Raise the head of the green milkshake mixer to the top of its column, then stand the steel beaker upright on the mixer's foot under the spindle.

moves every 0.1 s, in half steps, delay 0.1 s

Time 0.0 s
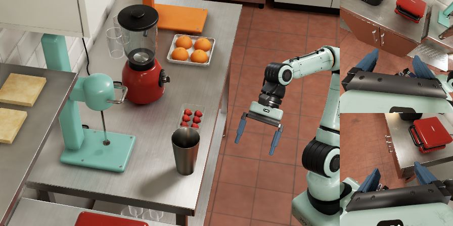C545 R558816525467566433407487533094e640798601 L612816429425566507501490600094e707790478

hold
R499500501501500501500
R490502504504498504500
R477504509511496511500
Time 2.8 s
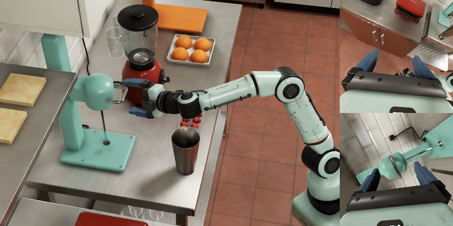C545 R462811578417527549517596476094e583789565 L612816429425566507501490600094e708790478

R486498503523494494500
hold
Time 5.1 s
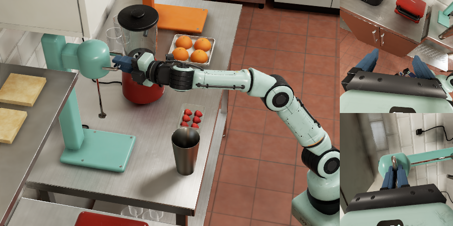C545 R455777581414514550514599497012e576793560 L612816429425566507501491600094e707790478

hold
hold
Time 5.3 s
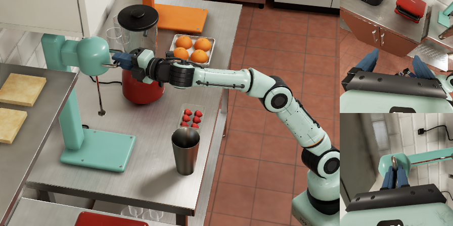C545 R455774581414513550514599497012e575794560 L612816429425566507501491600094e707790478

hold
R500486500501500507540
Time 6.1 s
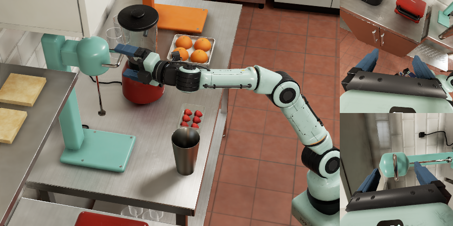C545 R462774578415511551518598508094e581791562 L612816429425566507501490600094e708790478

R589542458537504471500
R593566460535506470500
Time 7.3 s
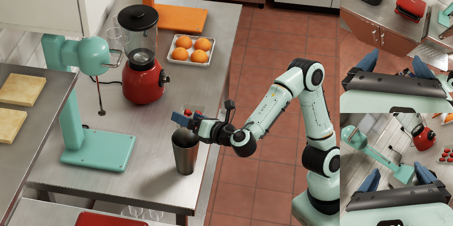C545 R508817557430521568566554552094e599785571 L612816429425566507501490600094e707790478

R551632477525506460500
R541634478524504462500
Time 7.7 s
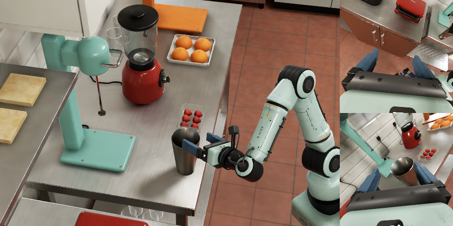C545 R517840553437525573577529557094e591786564 L612816429425566507501490600094e708790478

R518634484521502464500
R511616489517502469500e430538445
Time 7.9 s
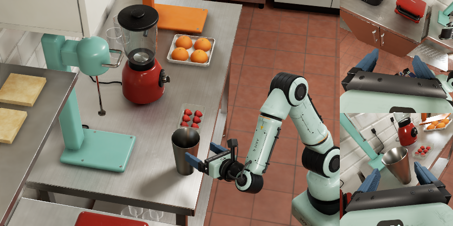C545 R519851551440527575580516558094e585788559 L612816429425566507501490600094e708790478

R508592491514502474500
R504554496507500484500
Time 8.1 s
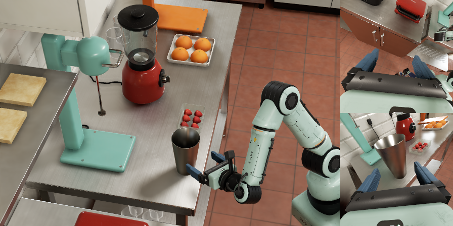C545 R520862550443528577581505558094e579791553 L612816429425566507501490600094e708790478

R503526497
hold
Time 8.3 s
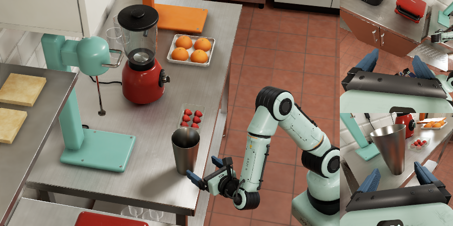C545 R521866550444529578582500558094e574794550 L612816429425566507501490600094e708790478

hold
hold
R482506519
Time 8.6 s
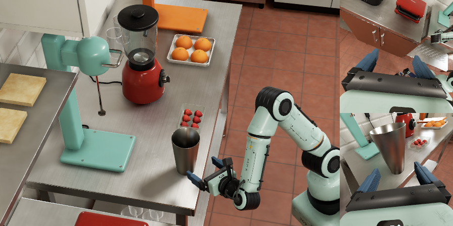C545 R521867550444529578581500558094e574794550 L612816429425566507501490600094e707790478

R464512537
R448518556
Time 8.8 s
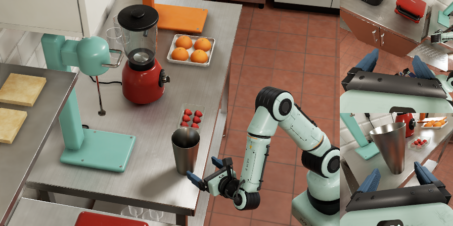C545 R520867550444529578581500558094e574794550 L612816429425566507501490600094e707790478

R445520561
R451520561
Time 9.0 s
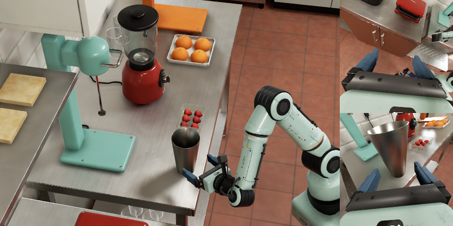C545 R516869555444529578581500558094e573795551 L612816429425566507501490600094e707790478

R457520558
R465518547
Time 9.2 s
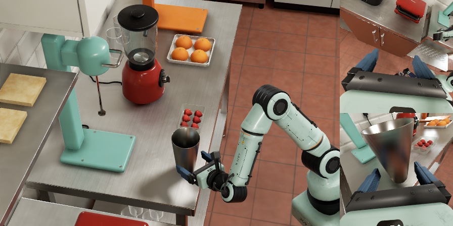C545 R511870560445529578582500558094e572796553 L612816429425566507501490600094e708790478

R472514537
R485508521
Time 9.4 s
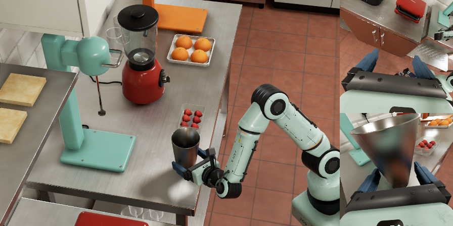C545 R508872565445529578581500558094e571796554 L612816429425566507501490600094e708790478

hold
hold
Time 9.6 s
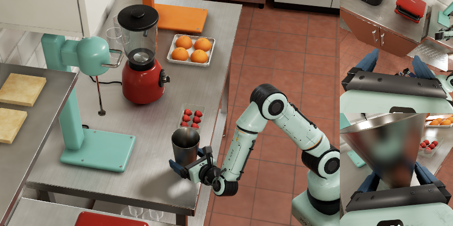C545 R506873568444529578581500558094e571797555 L612816429425566507501490600094e707790478

hold
hold
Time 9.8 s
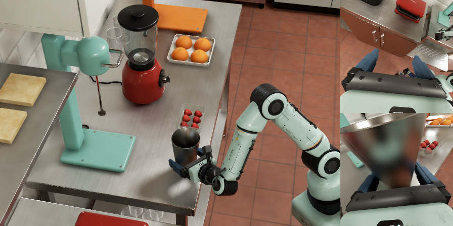C545 R506873568444529578581500558094e571797555 L612816429425566507501490600094e707790478

R500500500500500500460
R500500500500500500460
R500500500500500500460
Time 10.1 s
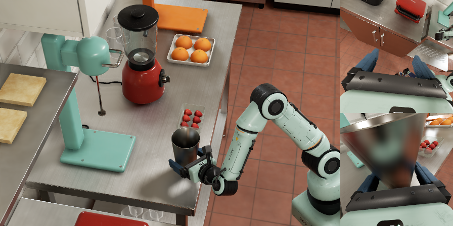C545 R506873568444529578581500558094e571797555 L612816429425566507501490600094e707790478

R500500500500500500490
R500492500500500500490
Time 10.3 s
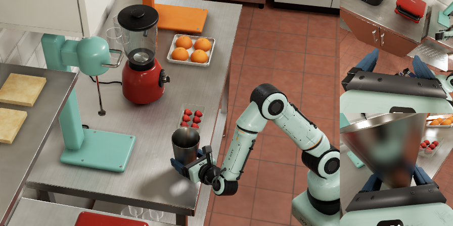C545 R506873568444529578581500558079e571797555 L612816429425566507501490600094e707790478

R500476500500500500490
R500462500
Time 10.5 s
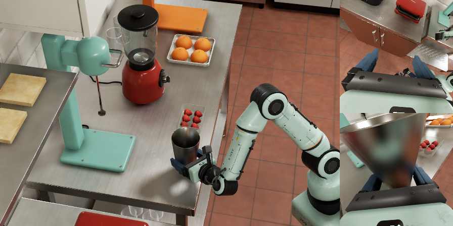C545 R506873568444529578581500558079e571797555 L612816429425566507501490600094e707790478

R500458500
R501466499
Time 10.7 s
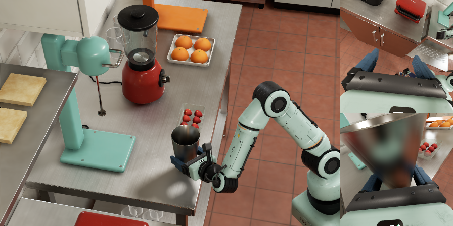C545 R506869568444529578581500558079e573795556 L612816429425566507501490600094e707790478

R499480499
hold
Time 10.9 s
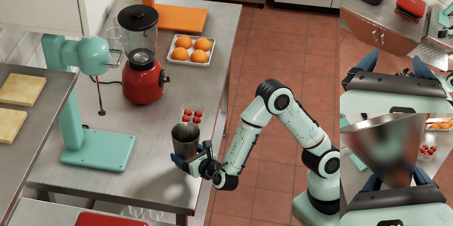C545 R506866568444529578581500558079e575794557 L612816429425566507501490600094e707790478

hold
hold
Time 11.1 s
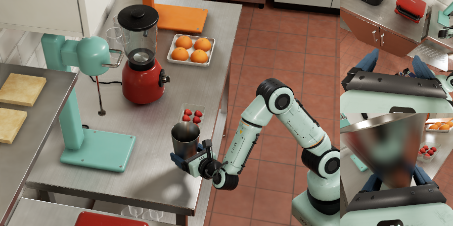C545 R506866568444529578581500558079e575794557 L612816429425566507501490600094e707790478

R466498509500492500500
R429498518500484500500
R394500528500476500500
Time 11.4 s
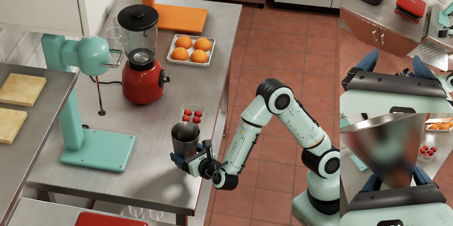C545 R505866568444529577581500559079e575794557 L612816429425566507501490600094e707790478

R380500531500470500500
R372500531500468500500
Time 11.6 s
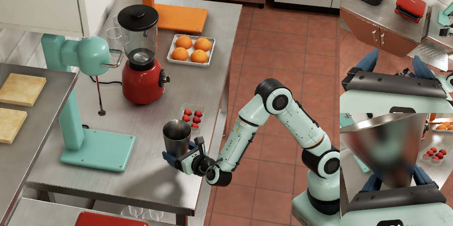C545 R496866570439529574577500564079e574795558 L612816429425566507501490600094e707790478

R369498531500466500500
R369498531500466500500
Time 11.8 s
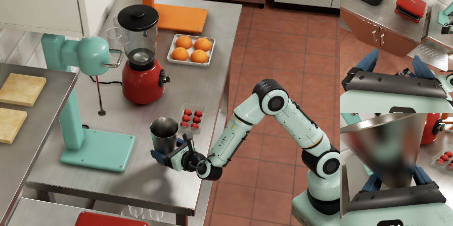C545 R485866573432529568571500571079e572796559 L612816429425566507501490600094e708790478

R369500531500466500500
R370500532500464500500
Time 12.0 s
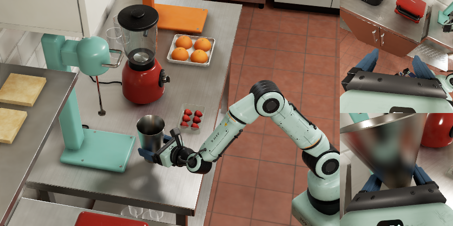C545 R474866576426530561564500577079e569798560 L612816429425566507501490600094e708790478

R370500529500464500500
R373498529500464500500
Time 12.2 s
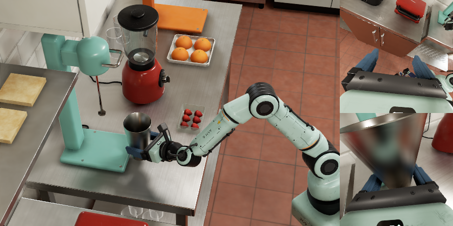C545 R462866579421530553556500583079e566802560 L612816429425566507501490600094e708790478

R380498528499466501500
R400500525500474503500
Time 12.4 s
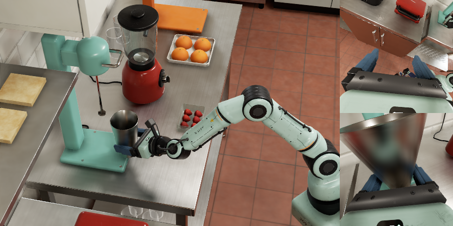C545 R451866581415530544546500589079e562806561 L612816429425566507501490600094e708790478

R421502520500484503500
R449510512500492500500
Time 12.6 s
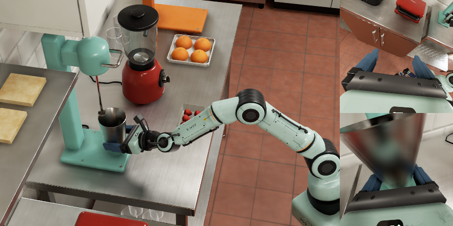C545 R441866584412530536538500592079e558811563 L612816429425566507501490600094e708790478

R472516506
R490514501
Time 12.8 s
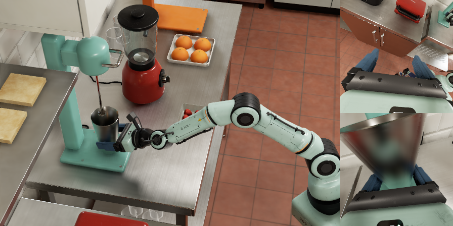C545 R435866586411529534535500594079e555815563 L612816429425566507501490600094e708790478

R497508500
hold
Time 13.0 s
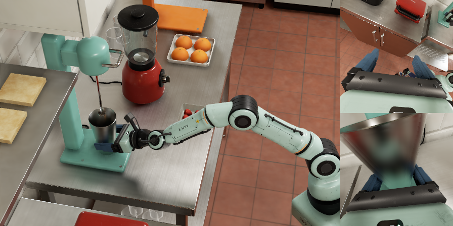C545 R434868586410530533535500594079e554817563 L612816429425566507501490600094e707790478

hold
R500502500500500500515
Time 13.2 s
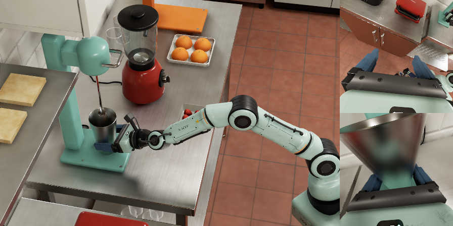C545 R434868586410529533535500594079e553817563 L612816429425566507501490600094e707790478

hold
hold
